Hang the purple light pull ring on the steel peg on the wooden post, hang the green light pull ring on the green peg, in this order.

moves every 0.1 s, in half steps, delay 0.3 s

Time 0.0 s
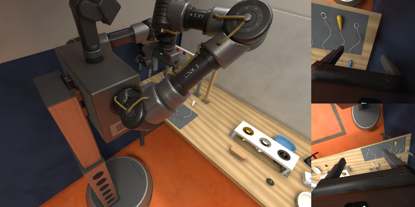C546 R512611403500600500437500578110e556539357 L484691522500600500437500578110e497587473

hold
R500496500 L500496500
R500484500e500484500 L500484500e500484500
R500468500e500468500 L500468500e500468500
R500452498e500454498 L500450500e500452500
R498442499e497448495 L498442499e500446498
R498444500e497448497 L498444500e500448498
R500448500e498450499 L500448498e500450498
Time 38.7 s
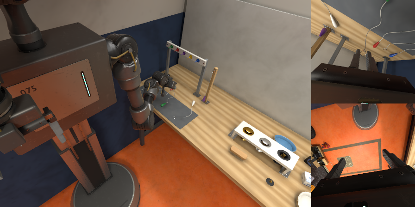C546 R438584292500600500572500569110e396512243 L536690482554564554422515561019e480670381

L495432489554502468500e535478444
L501440496549500473500e531484466
L500444500538498480500e520492483
L497446503525498485500e513496493
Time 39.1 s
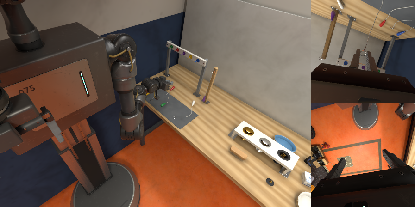C546 R437584292501600500572500569110e396512243 L531673476567529568428508569019e480666367

L495446505513500493500e493502504
L498448507505500497500e485506514
L498448517e476512529
L497450530502502500500e476518545
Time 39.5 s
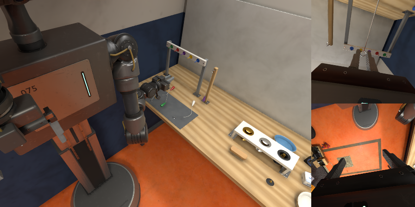C546 R438584292500600500572500569110e396512243 L531663476569505572428501569019e482665365

L495450547e458524570
L492452560500502500500e454526588
L489458573500504500500e448526606
L486466586500504500500e442518622
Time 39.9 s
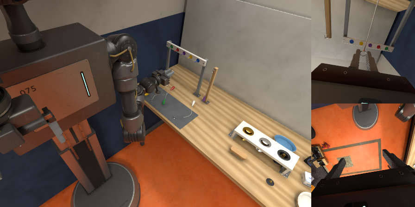C546 R438584292500600500572500569110e396512243 L530654479569503572428500569019e479667369

L486478600500506500500e426510634
L484488611e425498638
L483496615500506500500e444490631
L482500618500506500500e461482623
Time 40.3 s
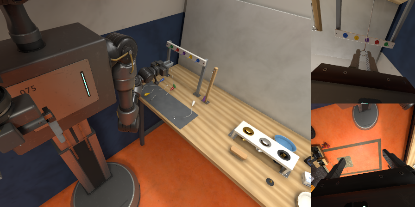C546 R438584292500600500572500569110e396512243 L528645495571503570430500571019e465672395

L484500609500506500500e458474613
L487502596500504500500e459470599
L489506579
L488510569500502500500
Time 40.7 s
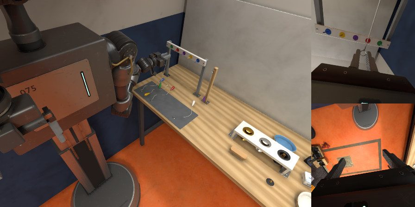C546 R438584292500600500572500569110e396512243 L525645517574503567433500574019e455669419

L491512554
L495510536498502500500
hold
L499502504
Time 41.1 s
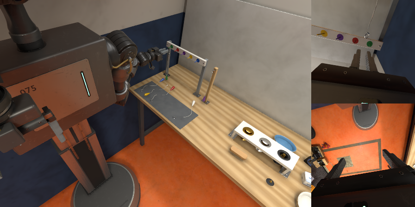C546 R438584292500600500572500569110e396512243 L523646532576503566434500576017e451664432

hold
hold
L500506498499500502509
L501516498495498505500
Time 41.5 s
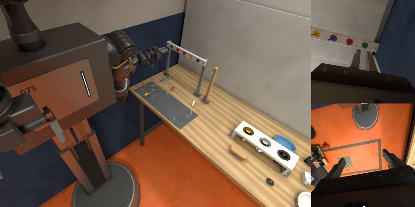C546 R438584292500600500572500569110e396512243 L522647535576503565435500576017e451664434

L501532496490498511500
L502546493485496514500
L504562491480494519500
L505578488477492524500
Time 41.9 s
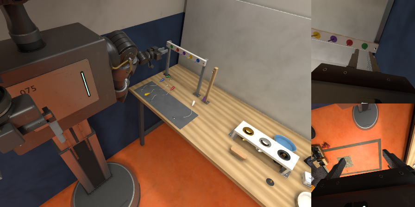C546 R438584292500600500572500569110e396512243 L522649535575506565434500576026e451664433

L505594486472490530500e511504495
L507606486467490535500e516504500
L512610489466490535500e525500510
L515608494466490535500e531496523
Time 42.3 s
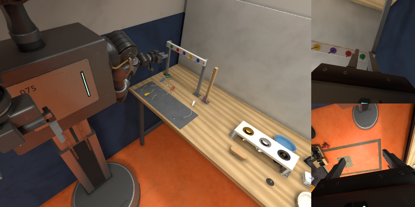C546 R438584292500600500572500569110e396512243 L523661533571525566431501573026e451664432

L521606503465490533500
L528602512465490533500
L534600522466492531500
L540594529466494531500
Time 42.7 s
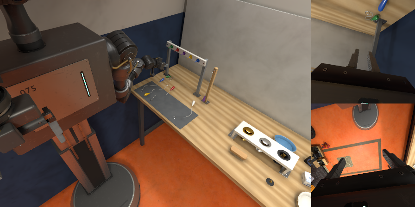C546 R438584292500600500572500569110e396512243 L525682532558554562426501568026e456664435

L542584535470494528500
L542572535473494523500
L532558531478494520500
L527544524483496515500
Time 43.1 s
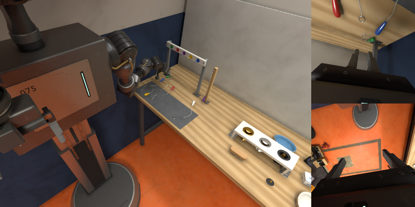C546 R438584292500600500572500569110e396512243 L532701536542576550423501564026e468658449

L518530514488498511500
L510518508491498506500
L505508503
hold
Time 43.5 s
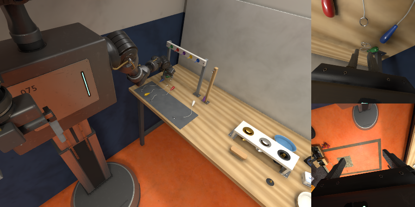C546 R438584292500600500572500569110e396512243 L539712542531587539421500561026e480648460

hold
hold
L500502500500500500497
L501504504
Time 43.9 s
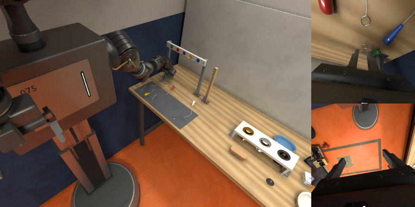C546 R438584292500600500572500569110e396512243 L540714543529588537421500561026e482647461

L501508506
L502510508
L503510505
L503508505
L503508505
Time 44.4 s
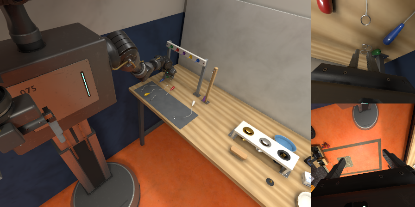C546 R438584292500600500572500569110e396512243 L540715543529588537421500561023e483645462

L501510506
L500512502
L500510500
L502508500
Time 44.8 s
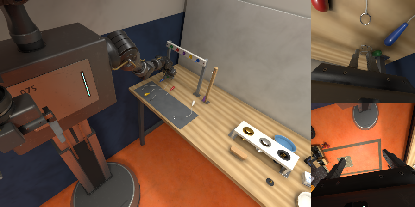C546 R438584292500600500572500569110e396512243 L540717545529588537421500561023e485644464

L500508500
L500506500
L500506500
L500506500
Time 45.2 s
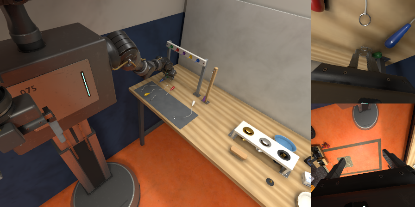C546 R438584292500600500572500569110e396512243 L541719545529588537421500561023e486643464

L500508500
L500500500
hold
hold
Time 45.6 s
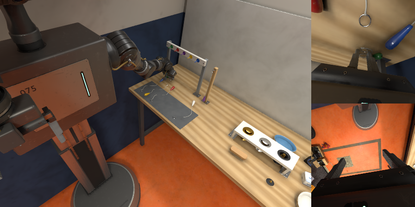C546 R438584292501600500572500569110e396512243 L541719545529588537421500561023e487642465

hold
hold
hold
L498500499
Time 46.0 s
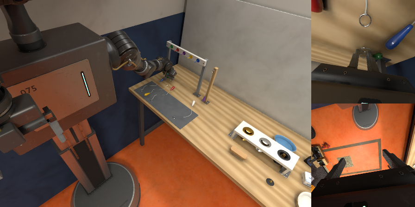C546 R438584292500600500572500569110e396512243 L541719545529588537421500561023e487643465

L495500497
L495500495
L494500493
hold
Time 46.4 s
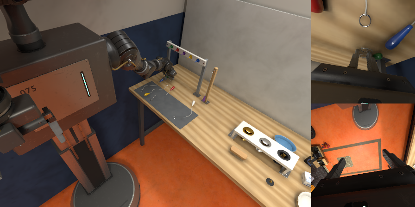C546 R438584292500600500572500569110e396512243 L541719545529588537421500561023e486643464

hold
hold
L500500500500500500497
hold
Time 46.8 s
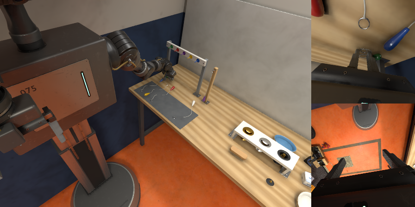C546 R438584292500600500572500569110e396512243 L540719544529588537421500561023e485644463

hold
hold
hold
hold
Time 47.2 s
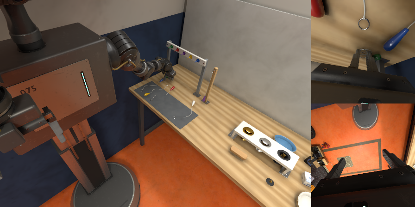C546 R438584292500600500572500569110e396512243 L540719544529588537421500561020e485644463

L500500500500500500497
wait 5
L498498500
L498494500
L497488497
L494484493498500500500
L489482488494496501500
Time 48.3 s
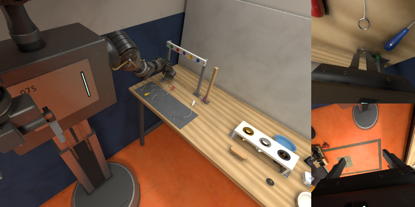C546 R438584292500600500572500569110e396512243 L540719544529588537421500561019e485644463

L483480488488488501500
L477484481478472501500
L474488480471458499500
L474494478465446498500
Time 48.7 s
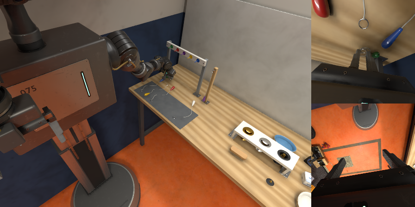C546 R438584292500600500572500569110e396512243 L538716542527590535419502558019e482646462

L471498476465438498500
L471500476465432500500
L469502475468430504500
L469502475469430508500
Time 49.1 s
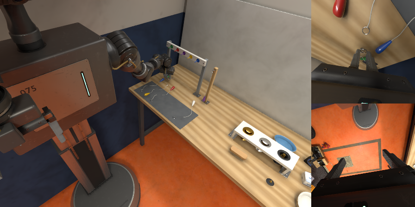C546 R438584292500600500572500569110e396512243 L532714538519596523405512528019e486647461

L469504473472430511500
L471504474476430512500
L470510472482430511500
L470514472488432509500
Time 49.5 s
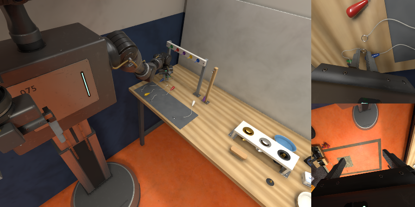C546 R438584292500600500572500569110e396512243 L527715533508599509403510480019e490646460

L470516472491434506500
L476516477495446503500
L479514483499458502500
L484512487500474502500
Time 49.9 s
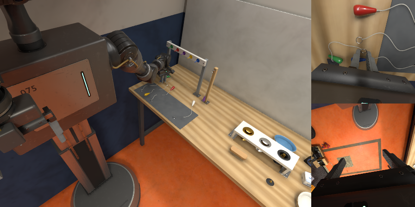C546 R438584292500600500572500569110e396512243 L521717528501600500422501438019e491648457

L492508492
L497504497
L498502499500500500511
hold
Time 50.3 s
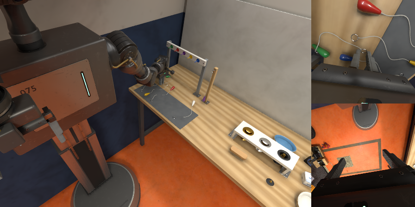C546 R438584292500600500572500569110e396512243 L518719525500600500436500423019e490651454

hold
hold
hold
hold
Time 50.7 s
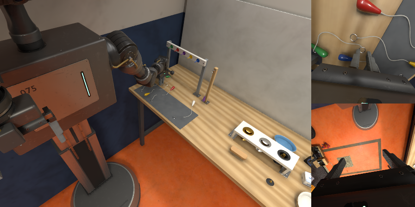C546 R438584292500600500572500569110e396512243 L518720525500600500436500423030e490651453

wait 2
L502498500500492500500
L502498500500482500500
L504498501500472500500
L506500500500464500500
L508500500500460500500
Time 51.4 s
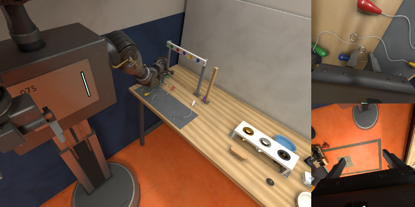C546 R438584292500600500572500569110e396512243 L518719525500600500440500420030e490651453

L508500498500458500500
L506498499500460500500
L506500499500460500500
L504500499500466500500
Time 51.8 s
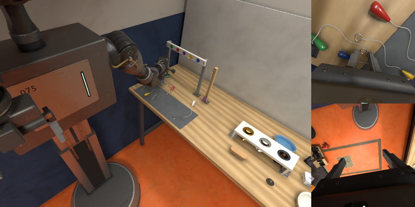C546 R438584292500600500572500569110e396512243 L519720525500600500462500408030e493650453

L504500499500474500500
hold
hold
hold
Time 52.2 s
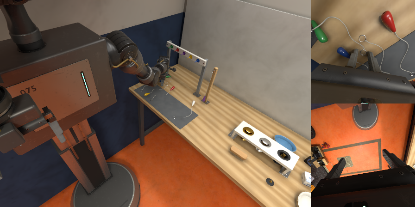C546 R438584292500600500572500569110e396512243 L520720525500600499484500401030e495650453

hold
L500502500500502500500
L500504500500504500500
L502504501500504500500
L500504500
L500506500
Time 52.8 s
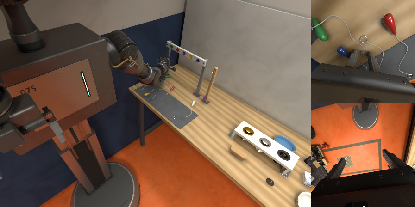C546 R438584292500600500572500569110e396512243 L521720525500600500485500401030e495650454

L498508499
L500506500
L500500500
hold
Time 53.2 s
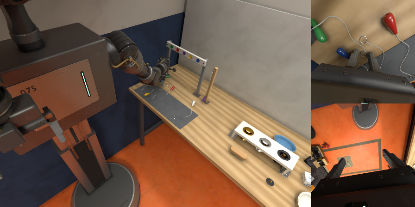C546 R438584292500600500572500569110e396512243 L521721525500600500484500401029e495649454

hold
hold
hold
hold
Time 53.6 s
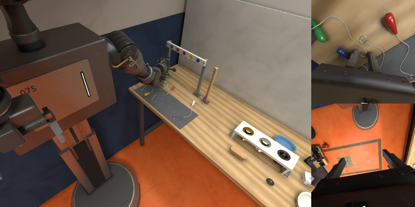C546 R438584292500600500572500569110e396512243 L521721525500600500484500401029e495649454

L500500500500500500494
hold
hold
hold
hold
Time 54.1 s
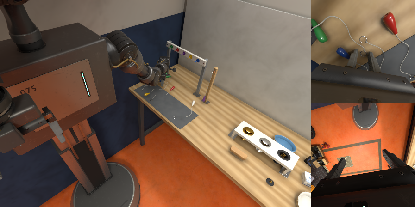C546 R438584292500600500572500569110e396512243 L521721525500600500484500401024e495649454

hold
L500500500500500500496
hold
hold
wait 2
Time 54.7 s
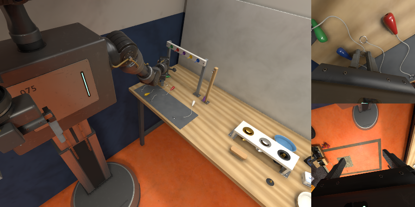C546 R438584292500600500572500569110e396512243 L521721525500600500484500401020e495649454

hold
L500500500500500500496
hold
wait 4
L500496500
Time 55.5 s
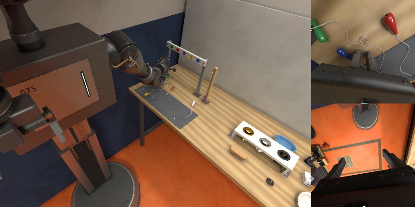C546 R438584292500600500572500569110e396512243 L521721525500600500484500401019e495649454

L500492500500502500500
L500490500
L500492498502504500500
L500494500508514492500
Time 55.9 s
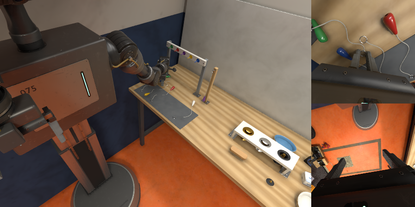C546 R438584292500600500572500569110e396512243 L521720525500600500483500401019e495649454

L500492500515528486500
L500484502526544479500
L503472505535556475500
L504458509545564474500
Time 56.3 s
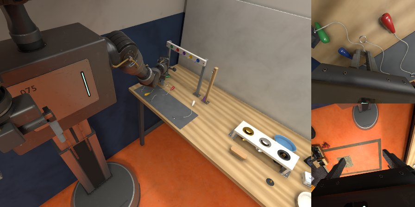C546 R438584292500600500572500569110e396512243 L521719525505600504475505403018e493653450

L506448515552568477500
L509438520560566483500
L512434524565564486500
L515430527570560491500e533502465
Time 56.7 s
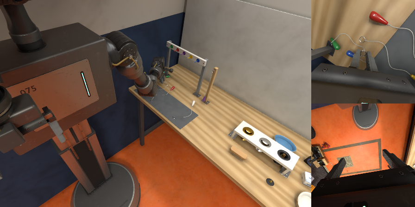C546 R438584292500600500572500569110e396512243 L522711527526593525443536426018e493661436

L514430530573556496500e501506481
L514428532579552503500e442522492
L514428530582548506500e390532496
L515428527585542510500e359530498
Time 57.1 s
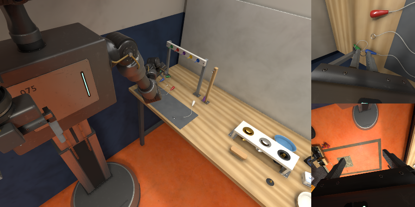C546 R438584292500600500572500569110e396512243 L524698532545575549425561476018e498662429

L515430525585538512500e360520500
L515432525588530515500e396510497
L514434523589524519500e439504495
L514442521585516520500e473502492
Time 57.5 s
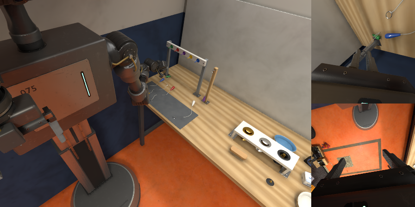C546 R438584292500600500572500569110e396512243 L526687536556551566421556524019e482666428

L511448518577508520500
L508454515560504516500
L504456509542500510500
L500460506522500505500
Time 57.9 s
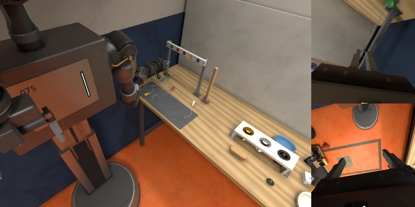C546 R438584292500600500572500569110e396512243 L529674541562515577422516560018e467668427

L500462502
L500460500
L502462500
L500462500500502500500
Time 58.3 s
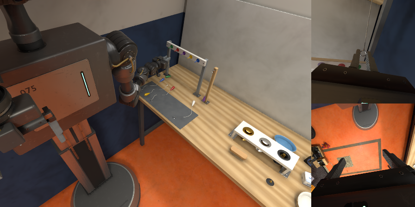C546 R438584292500600500572500569110e396512243 L529666543562503578421500562018e466667428

L500464498500504500500
L495468495500506500500
L493474489500508500500
L490484486500508500500
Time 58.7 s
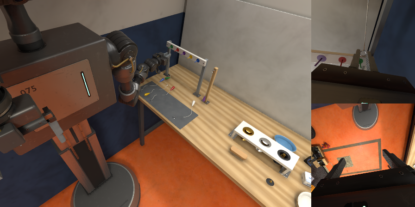C546 R438584292500600500572500569110e396512243 L529658542563503578422500563018e465667430

L490490484500510500500
L489496482500510500500
L489496482500510500500
L487494483500508500500e483500496
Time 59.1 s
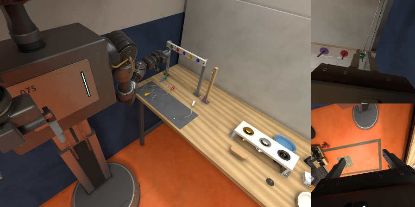C546 R438584292500600500572500569110e396512243 L528655540567504574426500567018e461666430

L487492483500510500500
L488486484500510500500
L485480491500510500500
L485476498500508500500
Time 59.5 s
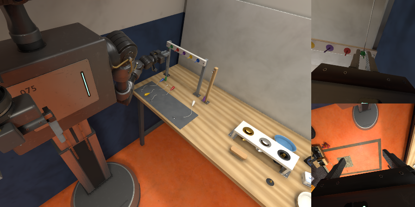C546 R438584292500600500572500569110e396512243 L526654536571504570430500571018e457666430

L486478503500506500500
L491482506500506500500
L494486508
L494490508
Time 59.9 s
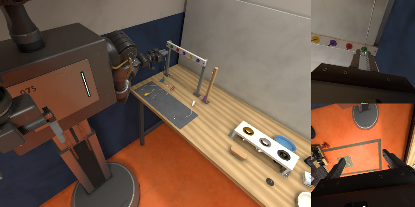C546 R438584292500600500572500569110e396512243 L523650535575504566434500575018e452664433

L495496505
hold
hold
hold
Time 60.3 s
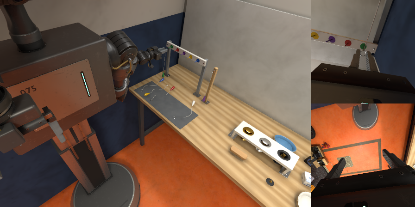C546 R438584292500600500572500569110e396512243 L522648537576504565435500576018e450663435

hold
hold
hold
hold
